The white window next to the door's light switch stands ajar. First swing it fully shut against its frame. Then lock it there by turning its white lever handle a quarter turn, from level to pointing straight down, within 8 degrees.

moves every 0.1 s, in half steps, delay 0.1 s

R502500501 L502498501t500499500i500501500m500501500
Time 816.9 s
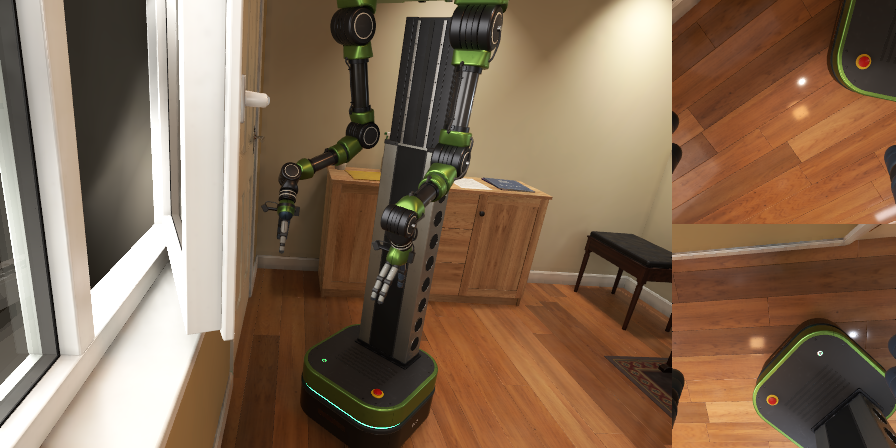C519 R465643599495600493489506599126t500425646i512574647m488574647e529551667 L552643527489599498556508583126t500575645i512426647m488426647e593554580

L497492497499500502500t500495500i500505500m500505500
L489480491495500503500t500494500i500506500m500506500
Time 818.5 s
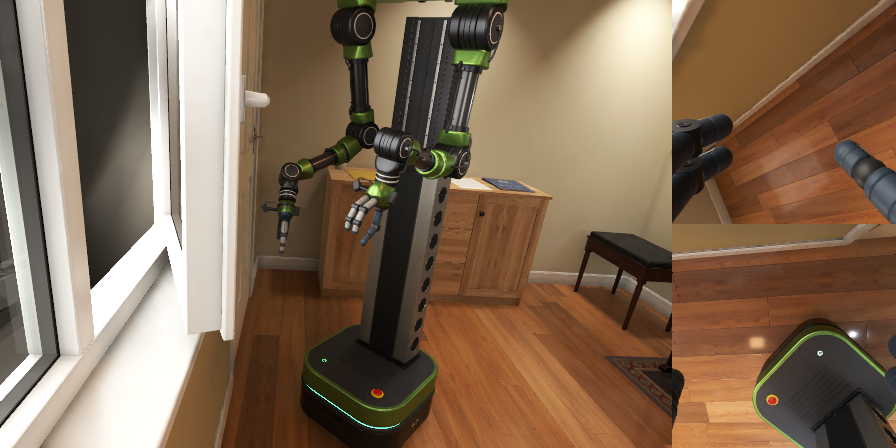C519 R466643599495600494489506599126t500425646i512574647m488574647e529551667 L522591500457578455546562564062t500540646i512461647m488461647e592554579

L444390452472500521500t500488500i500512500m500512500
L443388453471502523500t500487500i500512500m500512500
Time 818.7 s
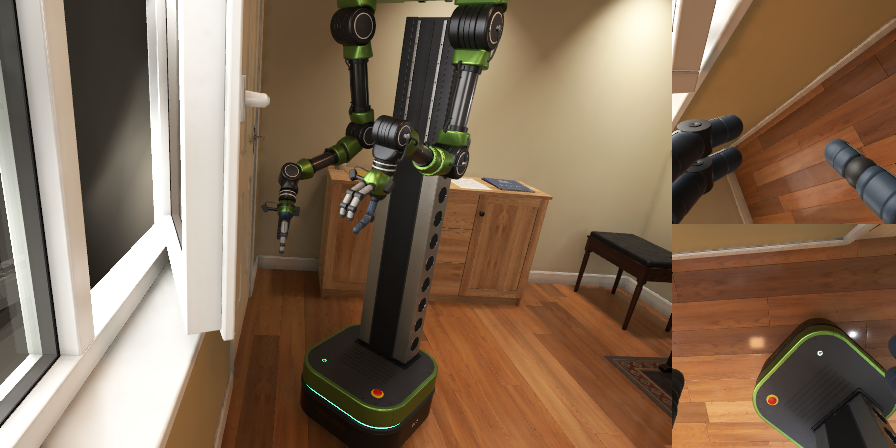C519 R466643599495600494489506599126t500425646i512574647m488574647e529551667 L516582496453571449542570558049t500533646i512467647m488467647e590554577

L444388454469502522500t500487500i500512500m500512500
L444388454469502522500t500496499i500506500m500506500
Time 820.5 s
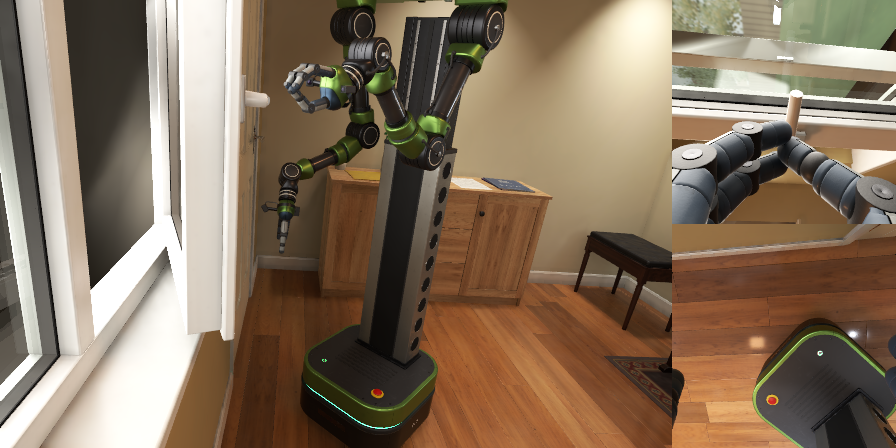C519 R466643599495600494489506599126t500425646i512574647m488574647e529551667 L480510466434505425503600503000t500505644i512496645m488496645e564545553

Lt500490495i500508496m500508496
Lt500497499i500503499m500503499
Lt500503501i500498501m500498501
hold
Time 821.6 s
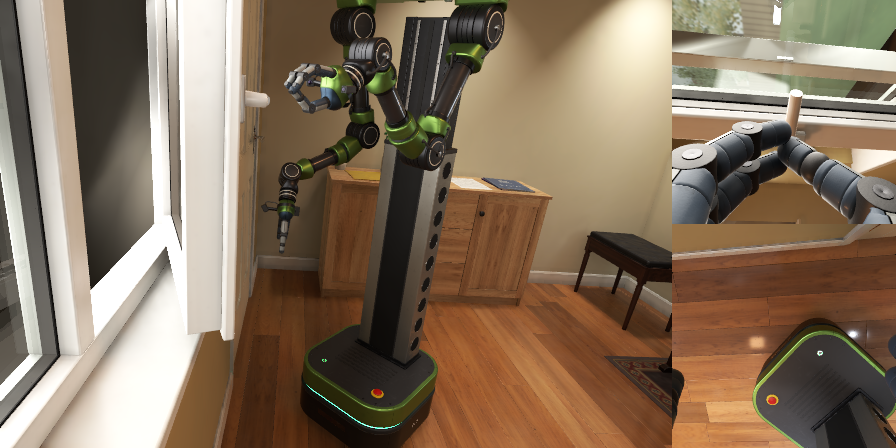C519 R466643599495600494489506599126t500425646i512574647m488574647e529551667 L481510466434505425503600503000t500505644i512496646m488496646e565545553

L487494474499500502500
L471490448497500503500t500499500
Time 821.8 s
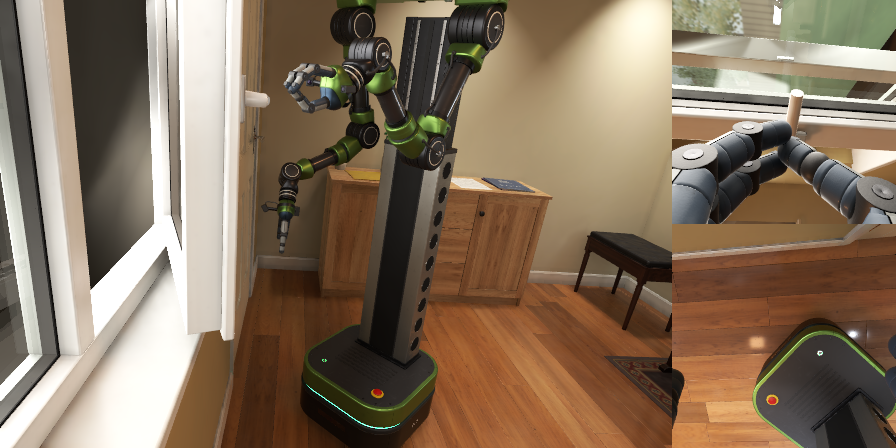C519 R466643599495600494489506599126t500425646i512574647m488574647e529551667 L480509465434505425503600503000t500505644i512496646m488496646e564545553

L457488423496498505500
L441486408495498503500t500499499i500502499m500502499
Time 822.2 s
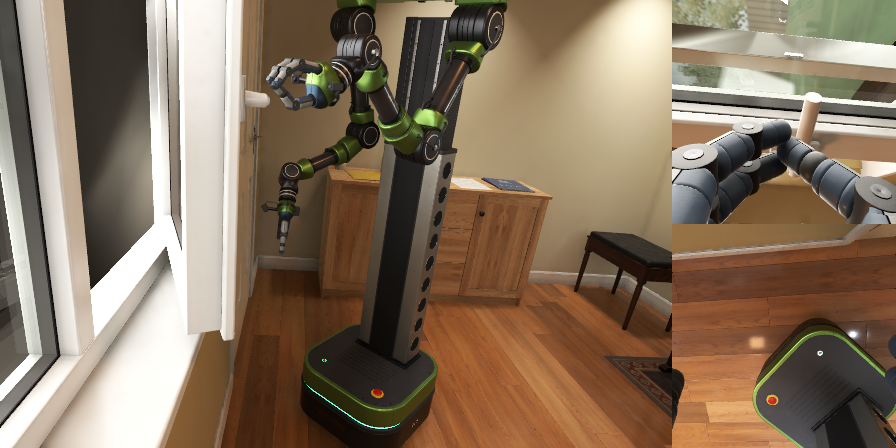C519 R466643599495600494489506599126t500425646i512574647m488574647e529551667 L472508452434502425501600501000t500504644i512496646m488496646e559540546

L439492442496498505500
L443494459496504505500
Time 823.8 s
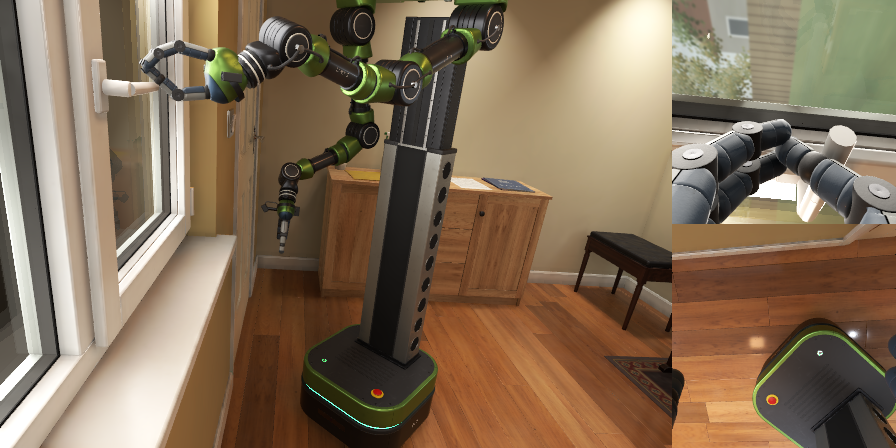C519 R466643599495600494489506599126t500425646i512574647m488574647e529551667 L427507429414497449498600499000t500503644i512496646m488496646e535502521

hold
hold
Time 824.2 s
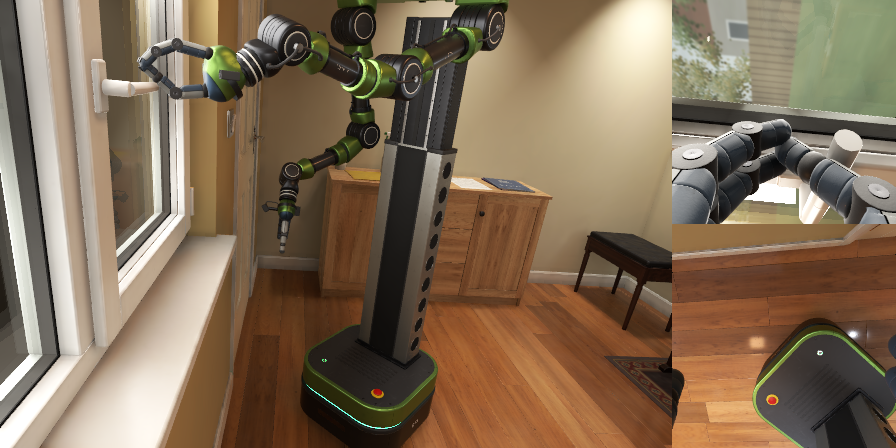C519 R466643599495600494489506599126t500425646i512574647m488574647e529551667 L426506429414498450498600499000t500503644i512496646m488496646e534499520

hold
L496502502500500500500
R500502500 Li500502499m500502499
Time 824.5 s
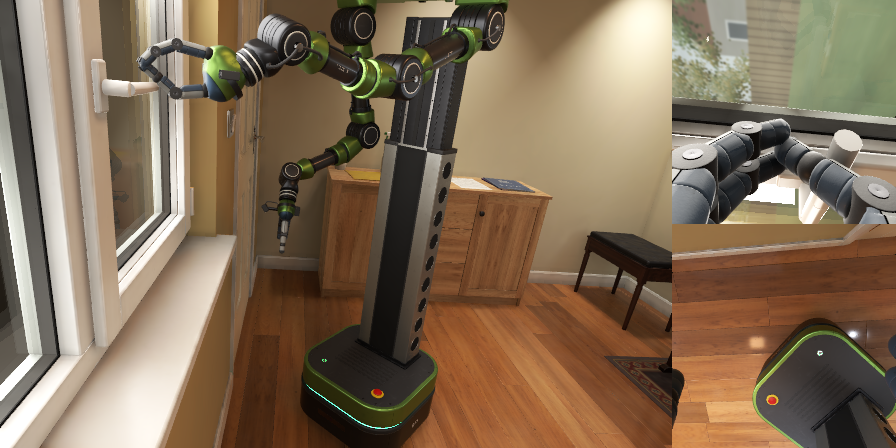C519 R466643599495600494489506599126t500425646i512574647m488574647e529551667 L426506429413498450498600499000t500503644i512495647m488495647e534499520

R499506502e498506499 Le496500499
R499510502e498512499
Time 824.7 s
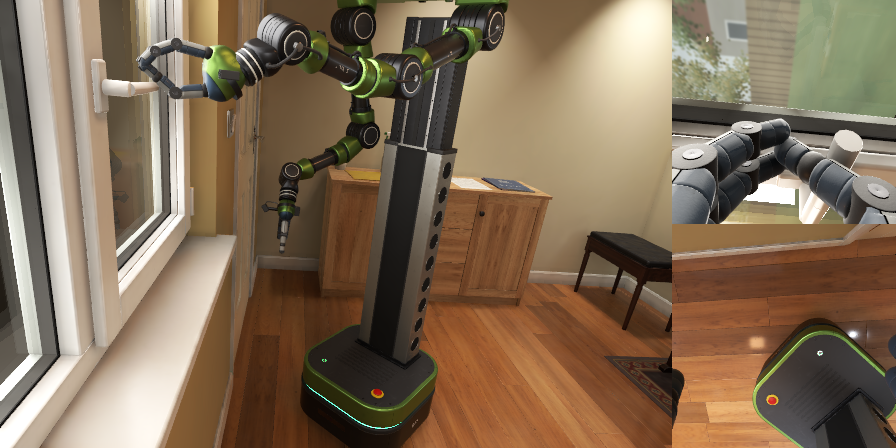C519 R466643599495600494489506599126t500425646i512574647m488574647e529551667 L426506429413498450498600499000t500503644i512495646m488495646e534499519

R499514502e500518500 Le496510499
R500518500e500520500 Le496512499
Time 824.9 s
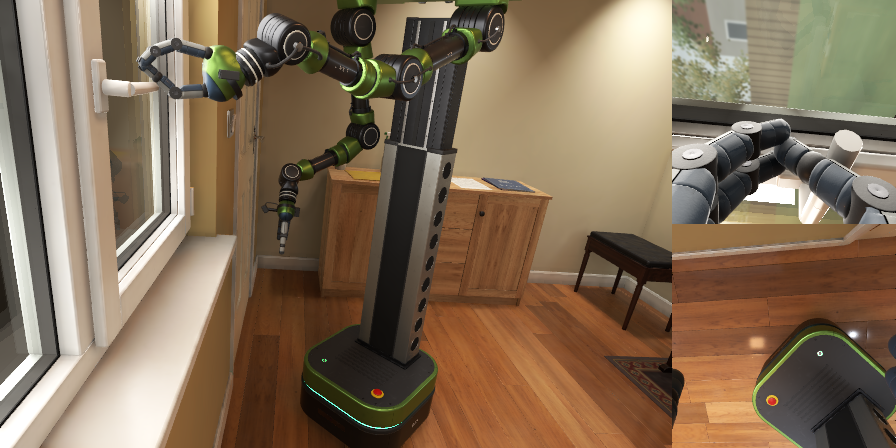C519 R466644599495600494489506599126t500425646i512574647m488574647e529552667 L426506429413498450498600499000t500503644i512495646m488495646e534499519

R500522500e500524500 L496500505t500501500e496514499
R500526500e500526500 Le496516499
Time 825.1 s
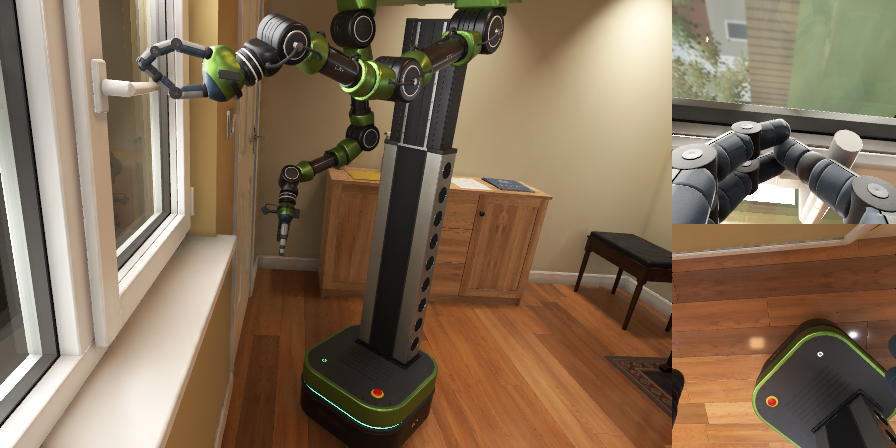C519 R466646599495600494489506599126t500425646i512574647m488574647e529553667 L426506429413498450498600499000t500502644i512495646m488495646e534500519

R499530502e500532500 Le495520496
R500534503e500536500 Le495522496
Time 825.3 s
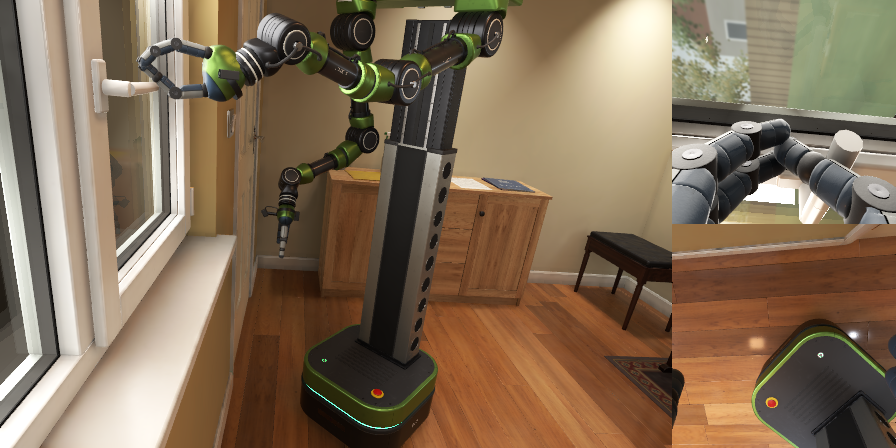C519 R466648599495600494489506599126t500425646i512574647m488574647e529555667 L426506429413498450499600499000t500503644i512495646m488495646e534502519

R500538503e500540500 Le495524496
R502540501e500542500 Le494524495
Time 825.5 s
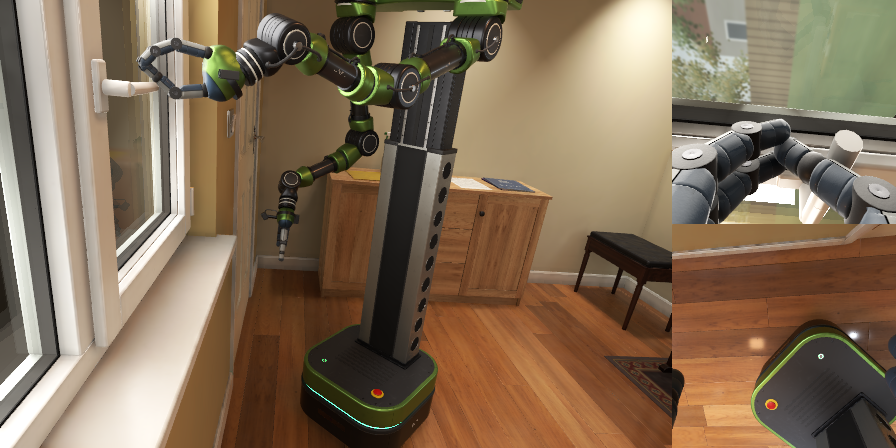C519 R466651599495600494489506599126t500425646i512574647m488574647e529558667 L426506429413498450499600499000t500503644i512495646m488495646e534504519

R500544500e498544499 Le494526495
R500546500e498548499 Le494526495
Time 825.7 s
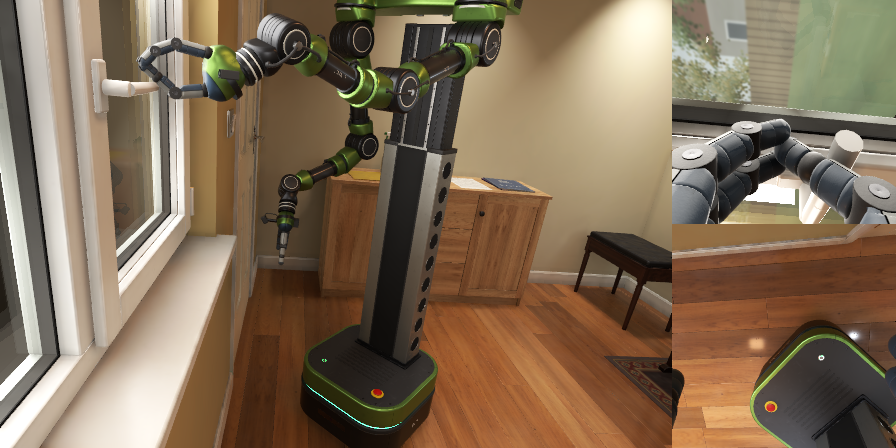C519 R466653599495600494489506599126t500425646i512574647m488574647e529561667 L426506429413498450499600499000t500503644i512495646m488495646e533506519

R499548502e498550499 Le492526494
R499550502e498552499 Le492526494
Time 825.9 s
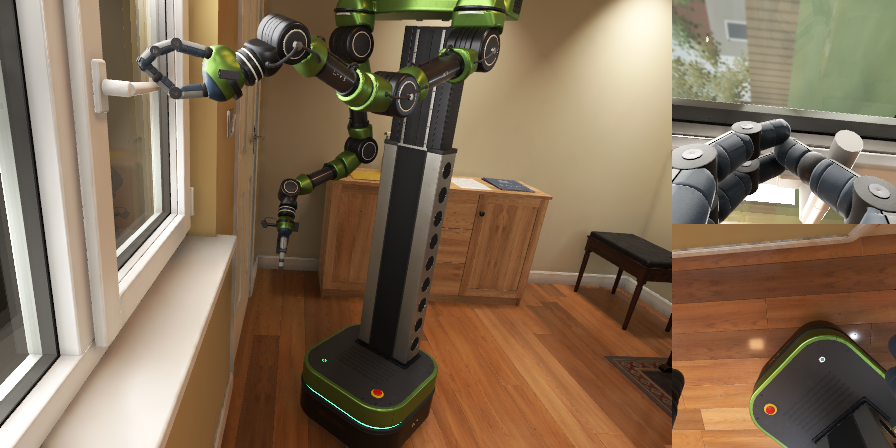C519 R466658599495600494489506599126t500425646i512574647m488574647e529565667 L426506429413498450499600499000t500503644i512495646m488495646e533509518

R499552502e498552499 Le492526494
R499556502e498552499 Le492524494
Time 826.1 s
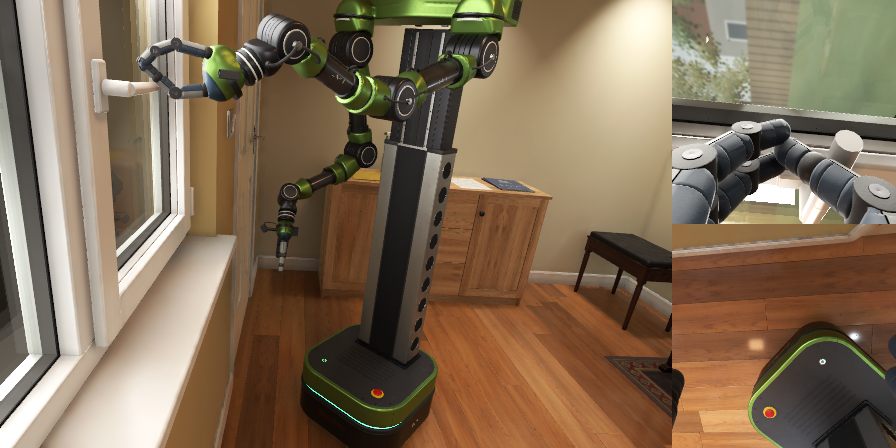C519 R466661599495600494489506599126t500425646i512574647m488574647e529569667 L426506429413498450499600499000t500503644i512495646m488495646e533511518

R499558502e497552497 Le492524494
R499558502e497552497 Le492522494
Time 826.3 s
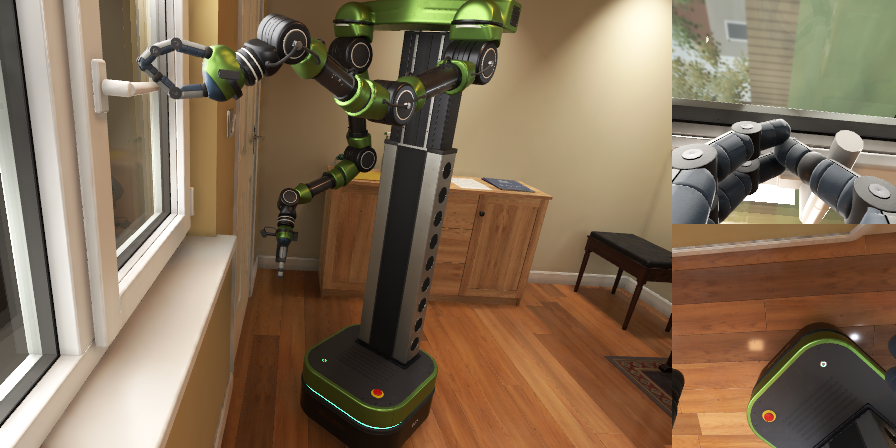C519 R466667599495600494489506599126t500425646i512574647m488574647e529574666 L426506429413498450498600499000t500503644i512495646m488495646e532514517

R502558501e497552497 Lt500501500e492522494
R500556500e498552499 Le492520494
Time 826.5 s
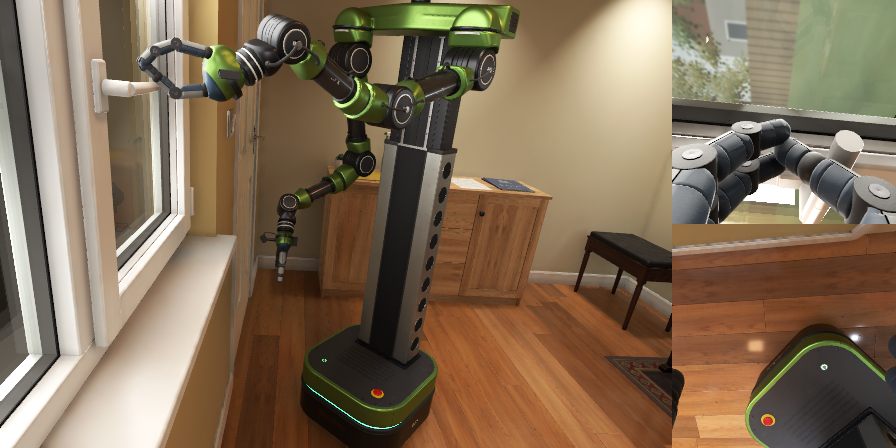C519 R466672599495600494489506599126t500425646i512574647m488574647e529578666 L426506429413498450498600499000t500503644i512495646m488495646e532516517

R500552500e498552499 Le492520494
R499550502e500552500 Le492518494
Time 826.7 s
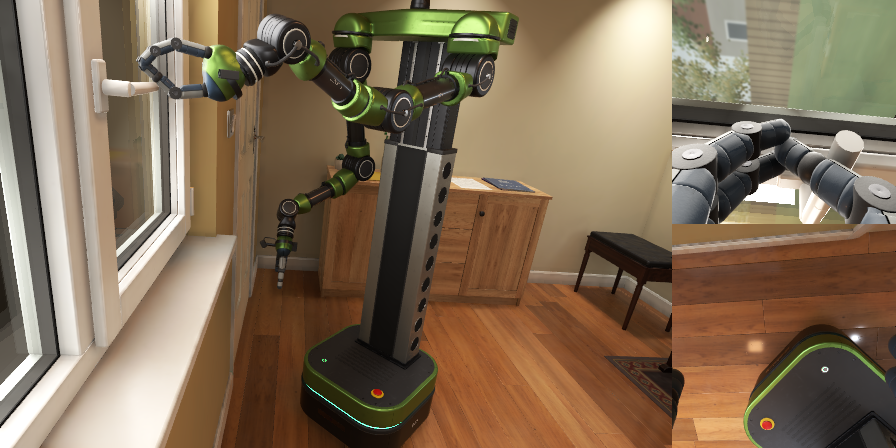C519 R466676599495600494489506599126t500425646i512574647m488574647e529582666 L426506429413498450498600499000t500503643i512495646m488495646e531518516

R499550502e500552500 Le494518495
R500552503e500552500 Le494516495
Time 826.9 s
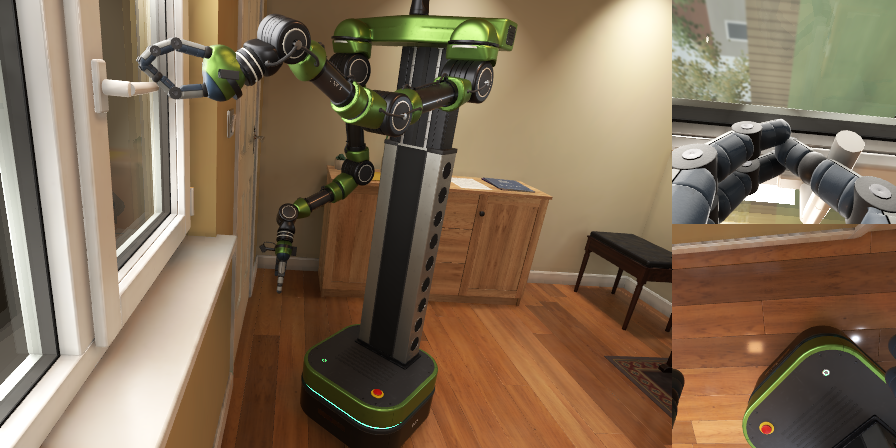C519 R466681599495600494489506599126t500425646i512574647m488574647e528587666 L426506429413498450498600499000t500503643i512495646m488495646e531520516

R500550500e500552500 Le494516495
R500550500e500552500 Le494514495
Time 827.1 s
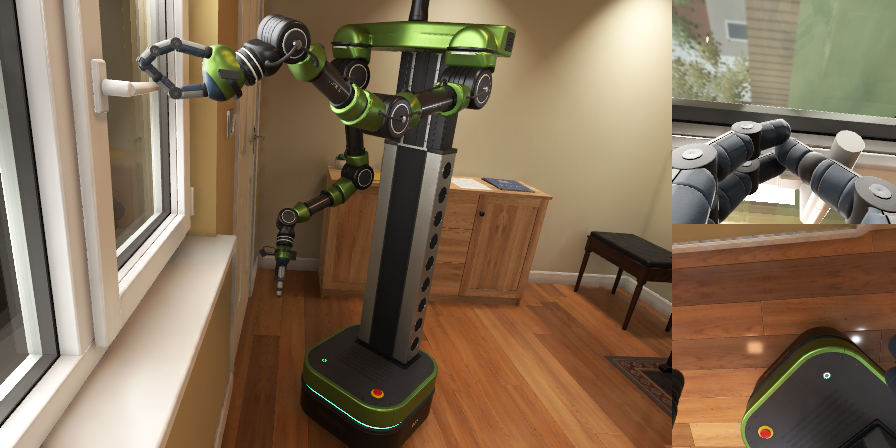C519 R466686600495600494489506599126t500425646i512574647m488574647e529591666 L426506429413498450498600499000t500503643i512495646m488495646e530522515

R500550500e500552500 Le494514495
R500550503e500552500 Le494512495
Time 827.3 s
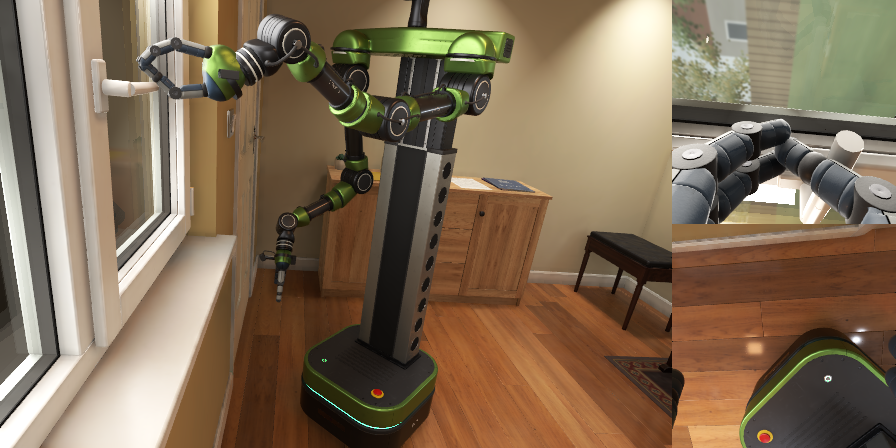C519 R466690599495600494489506599126t500425646i512574647m488574647e529595666 L426506429413498450498600499000t500503643i512495646m488495646e530523515

R500552503e500552500 Le495512496
R499552502e498552499 L497502503e495510496
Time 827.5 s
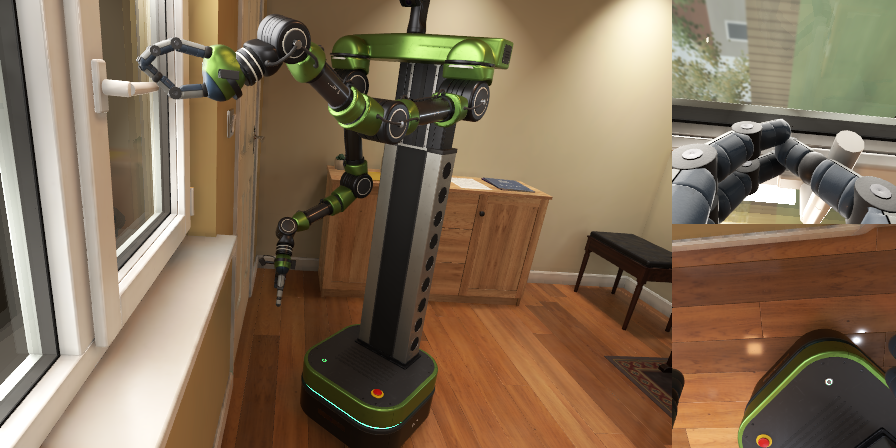C519 R466693599495600494489506599126t500425646i512574647m488574647e529600666 L426506429413498450498600499000t500503643i512495646m488495646e529524514

R500552500e498552499 Le495508496
R500548500e500552500 Le497508497
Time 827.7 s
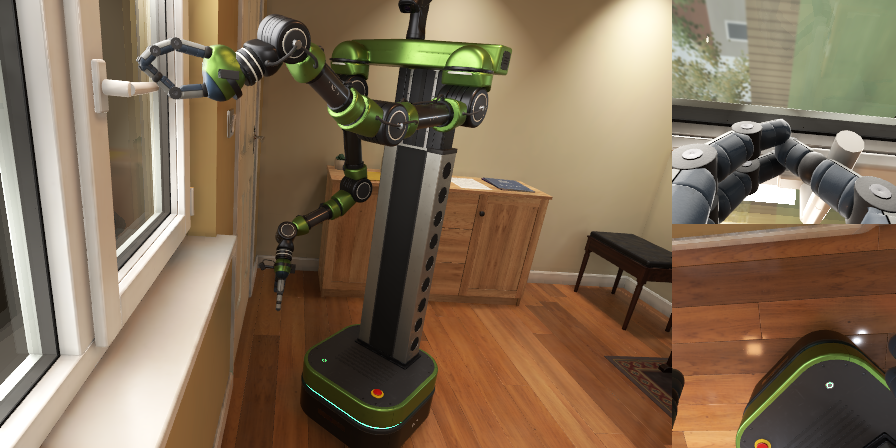C519 R466697600495600494489506599126t500425646i512574647m488574647e529604666 L426506429413498450498600499000t500503643i512495646m488495646e529526514

R500546500e502552501 Le497506497
R500542500e503552503 Le496504499
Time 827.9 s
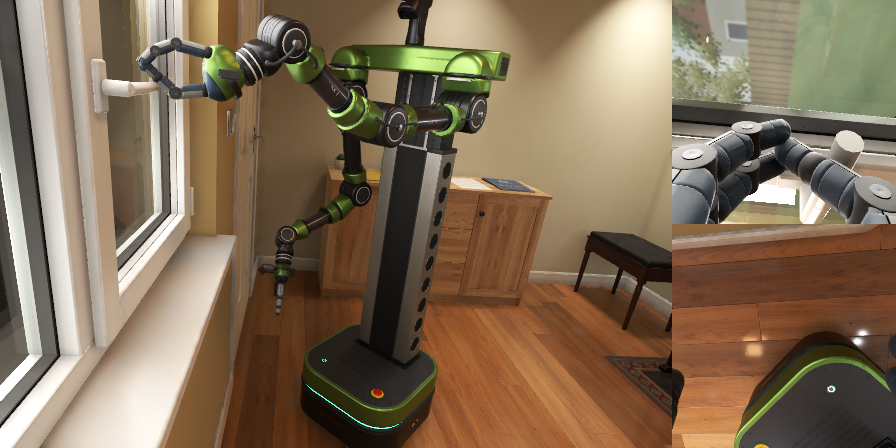C519 R466703599495600494489506599126t500425646i512574647m488574647e529608666 L426506429413498450498600499000t500503643i512495646m488495646e529526514

R500540500e503550503 Le497502500
R502538501e502544501 Le497500500
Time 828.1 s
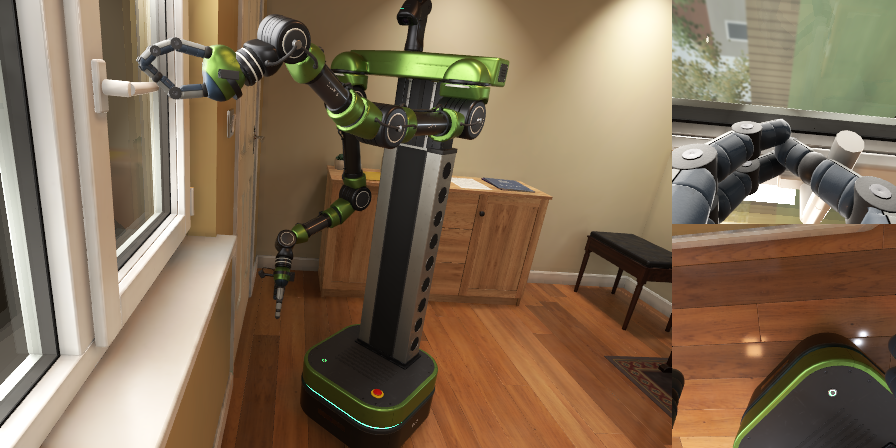C519 R466706599495600493489506599126t500425646i512574647m488574647e529613666 L426506429413498450498600499000t500503643i512495646m488495646e529527514

R500534503e500536500 Le499500502
R500530503e498530499 L497504503e499498502
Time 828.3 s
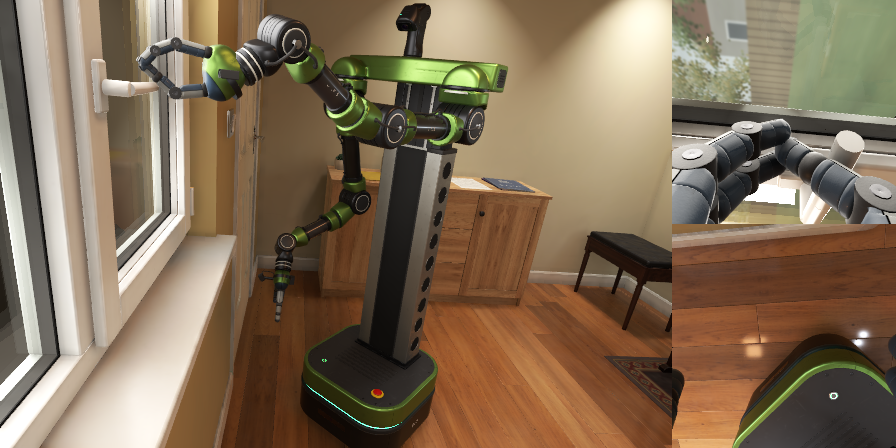C519 R466709599495600494489506599126t500425646i512574647m488574647e529617667 L426506429413498450498600499000t500503643i512495646m488495646e528527513

R499526502e498526499 Le499498502
R500522500e498524499 Le499498502
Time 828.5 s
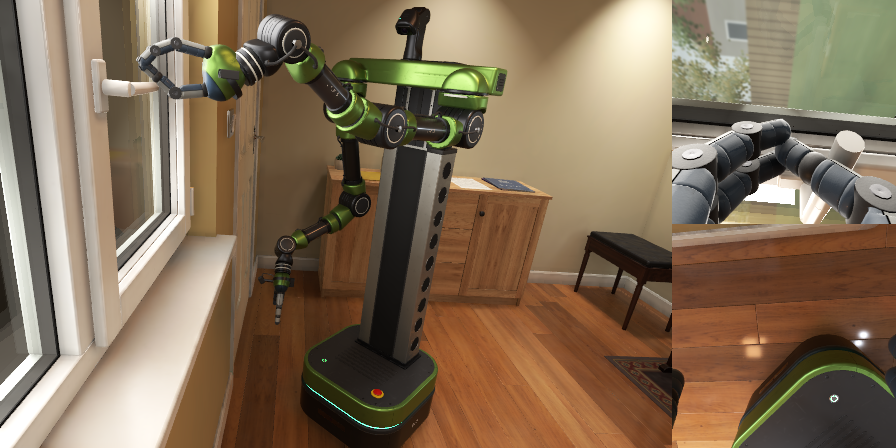C519 R466712600495600494489506599126t500425646i512574647m488574647e529619667 L426506429413498450498600499000t500503643i512495646m488495646e528527513

R500518500e498520499
R500514500e498514499
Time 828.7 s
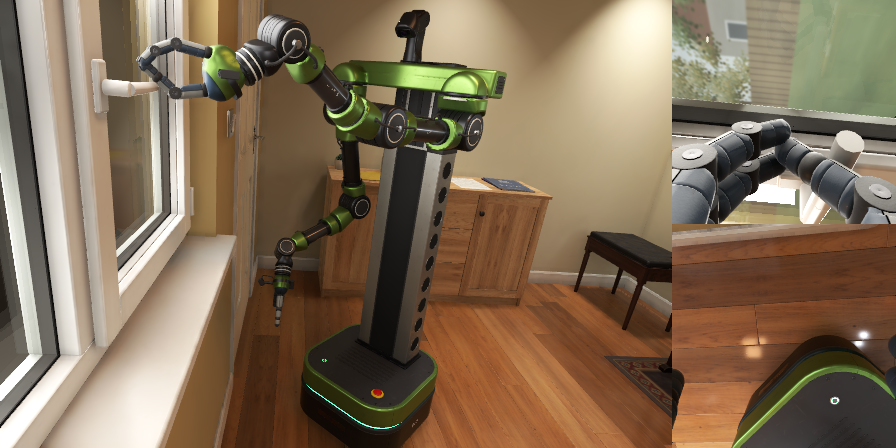C519 R466714599495600494489506599126t500425646i512574647m488574647e529621667 L426506429413498450498600499000t500503643i512495646m488495646e529527513

R502510501e498510499
hold
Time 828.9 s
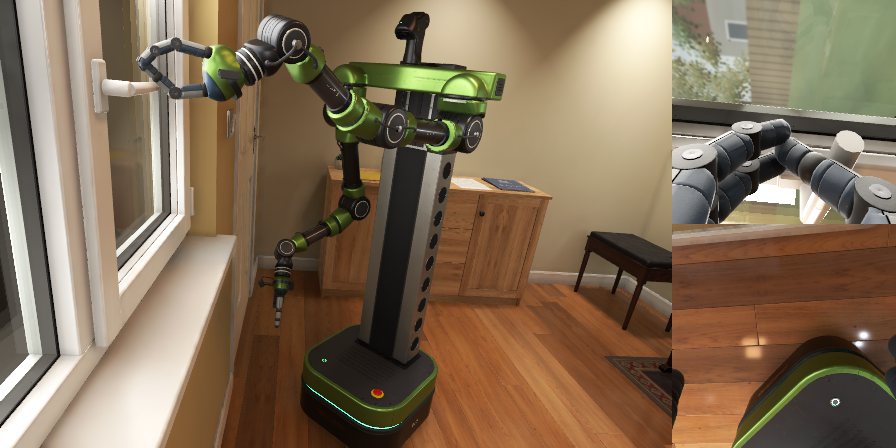C519 R466714599495600494489506599126t500425646i512574647m488574647e529623667 L426506429413498450498600499000t500503643i512495646m488495646e529527514

hold
hold
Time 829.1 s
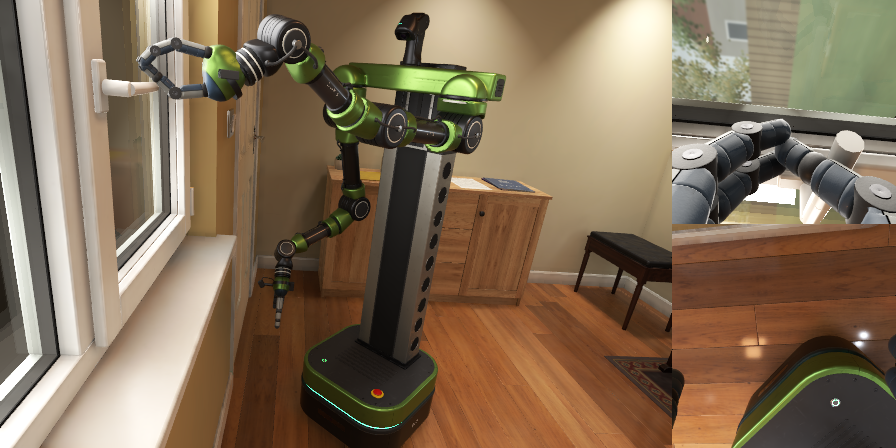C519 R466715599495600494489506599126t500425646i512574647m488574647e529623667 L426506429413498450498600499000t500503643i512495646m488495646e529527514

L496514505496500499500
L496528505488502495500
L496552505478504492500
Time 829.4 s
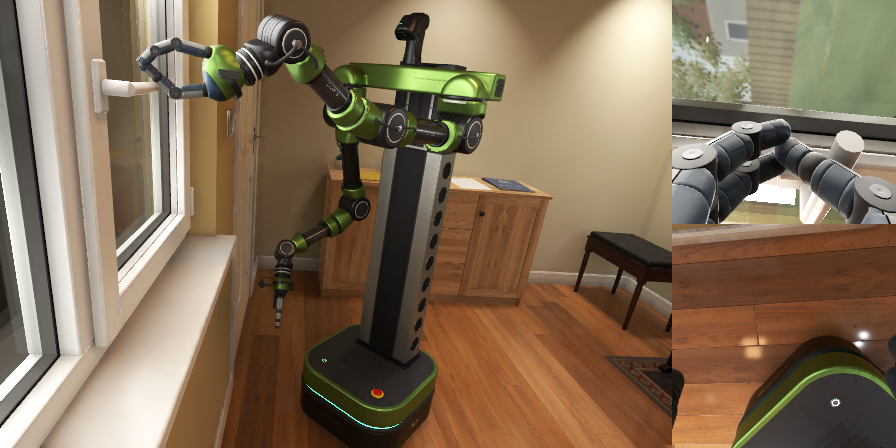C519 R466715599495600494489506599126t500425646i512574647m488574647e529623667 L426506429413498450498600498000t500503643i512495646m488495646e529527514

L497574500469506487500t500502501
L497590495463506482500
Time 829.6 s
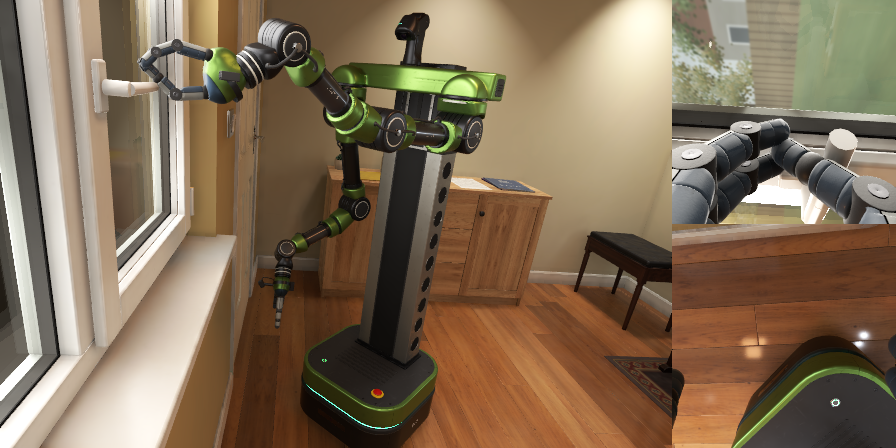C519 R466715600495600493489506599126t500425646i512574647m488574647e529623667 L427507430413496451500600493000t500500642i512494646m488494646e528531514

L492596488460506480500i500503499m500503499
L487590481458506479500t500505503i500506498m500506498
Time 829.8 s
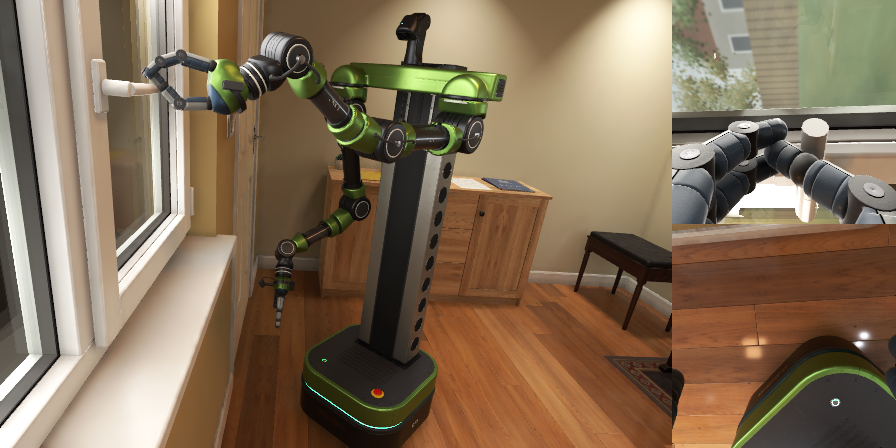C519 R466715600495600493489506599126t500425646i512574647m488574647e529623667 L428512430412495453503598482000t500496640i512493647m488493647e529538514

L489582476457506477500t500498498i500513494m500513494
L490572471457506477500t500491494i500520490m500520490
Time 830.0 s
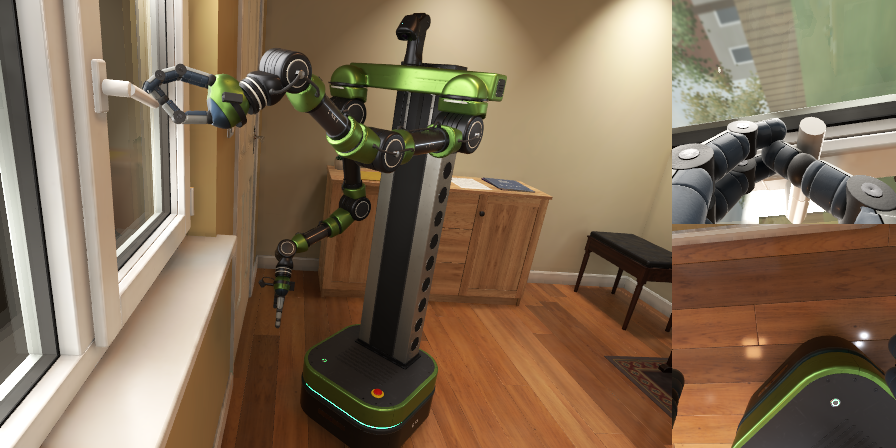C519 R466715600495600493489506599126t500425646i512574647m488574647e529623667 L428518429411494455509595470000t500495639i512493647m488493647e529544514

L490566468457506477500
L494562467458506476500t500497498i500517491m500517491
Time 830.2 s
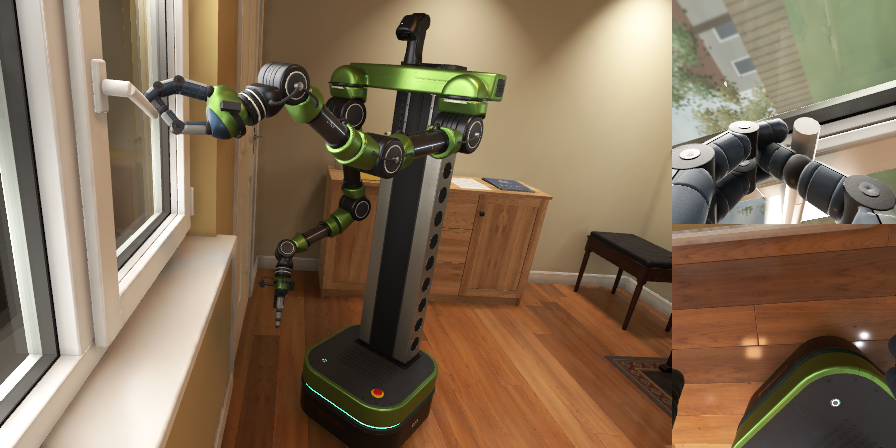C519 R466715600495600493489506599126t500425646i512574647m488574647e529623667 L427522428409494458513590458000t500490636i512495646m488495646e529547514

R498502499 L494558464458504476500
L496554461458502476500i500517491m500518491
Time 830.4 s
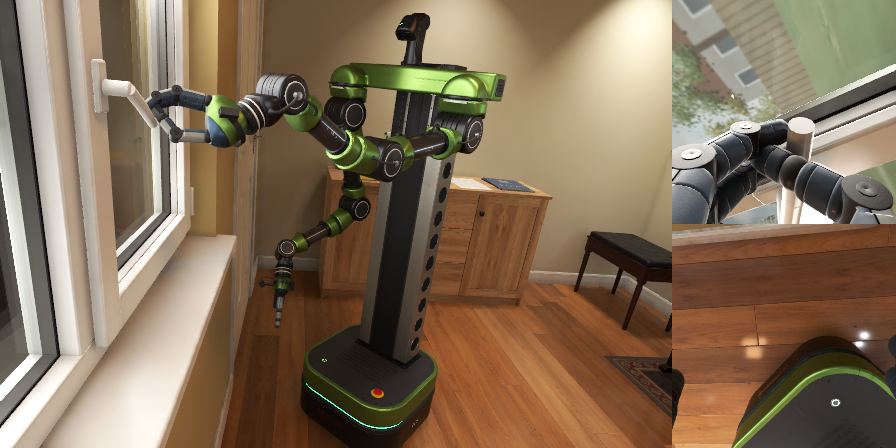C519 R466715600495600493489506599126t500425646i512574647m488574647e529623667 L427525427408494461518583447000t500489635i512495646m488495646e529549514

L499552458458500476500
L501548454458500476500i500518492
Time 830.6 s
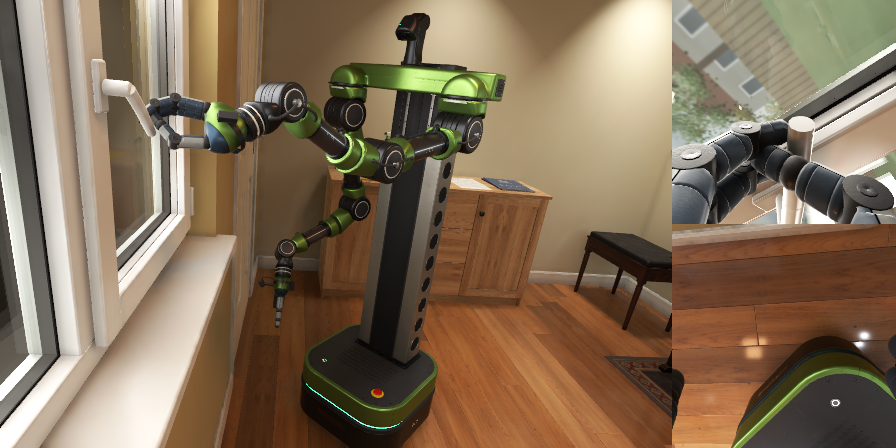C519 R466715600495600493489506599126t500425646i512574647m488574647e529623667 L427527426408495462521576439000t500489635i512495646m488495645e530550514

L504544451459498474500
L506540451459496474500t500497499i500518491
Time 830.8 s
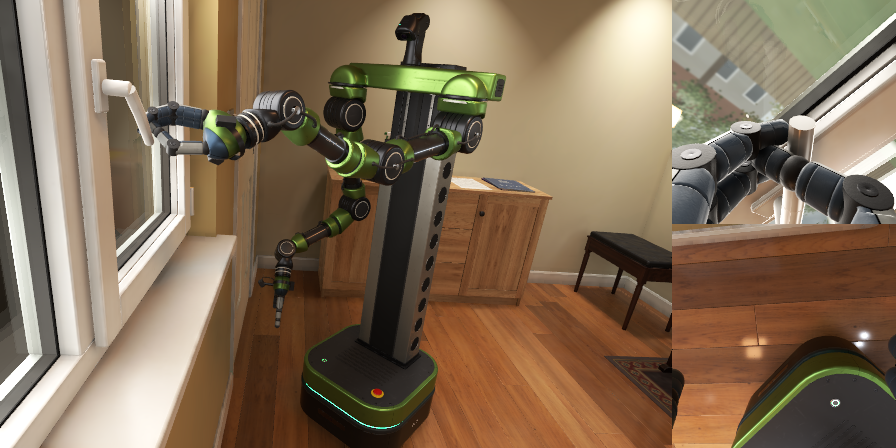C519 R466715600495600493489506599126t500425646i512574647m488574647e529623667 L427531423407497463526564428000t500490635i512495646m488495645e530550514

L508534452458496476500
L511528452458494476500t500496499
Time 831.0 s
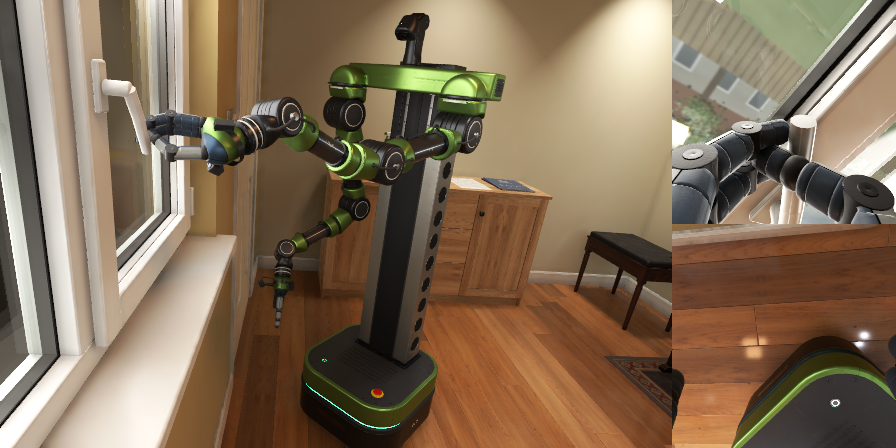C519 R466715600495600493489506599126t500425646i512574647m488574647e529623667 L428533420407499463531553421000t500490635i512496646m488495646e530550514

L514524452458494476500
L516520451458492476500
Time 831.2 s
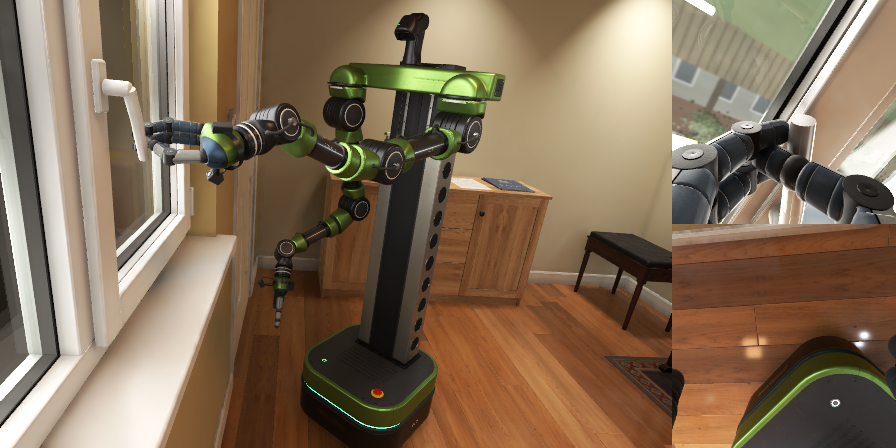C519 R465715600495600493489506599126t500425646i512574647m488574647e529623667 L428535417407500462535540415000t500490635i512495646m488495646e531549514

L518516453458490476500
L521512455461490478500
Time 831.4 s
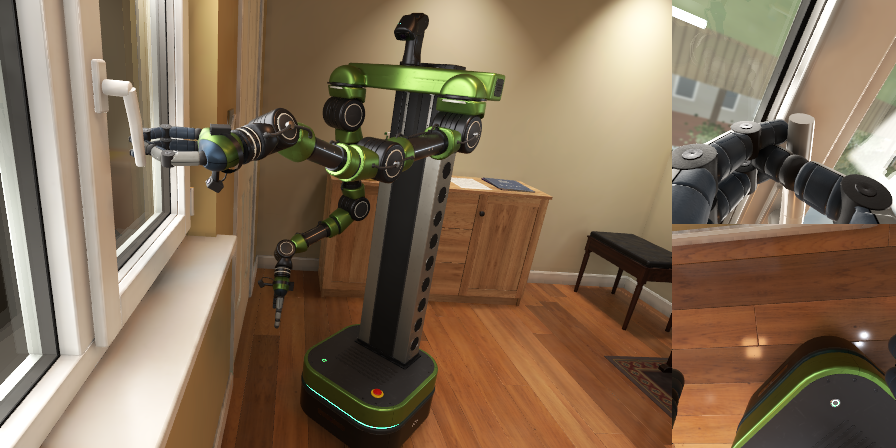C519 R465715600495600493489506599126t500425646i512574647m488574647e529623667 L428536415408501461537530412000t500489636i512495646m488495646e530548513

L524508461464490481500m500519491
L525506466473492486500
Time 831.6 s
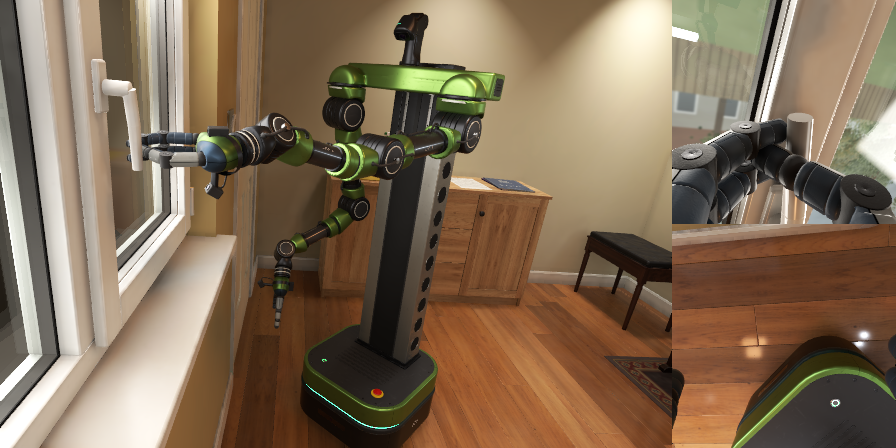C519 R465715600495600493489506599126t500425646i512574647m488574647e529623667 L428538411409503458542514410000t500489636i512494647m488495646e530545513

L524504473482492490500
hold
